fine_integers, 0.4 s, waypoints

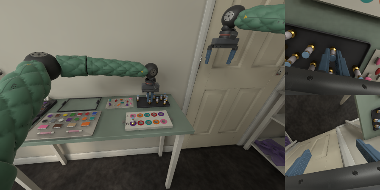R 801 -383 297, 0 0 -100, 0 100 0, 110. L 781 -4 38, 0 0 -100, -15 99 0, 14. Camera 153 3 433, 87 6 -49, 7 -100 0
80122,-38303,29652,0,-31394,-19,11000,78076,-440,3765,2392,-31300,58,1398

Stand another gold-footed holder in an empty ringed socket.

80142,-38311,29640,7,-31386,-25,11000,77985,-432,5918,2393,-31294,67,898
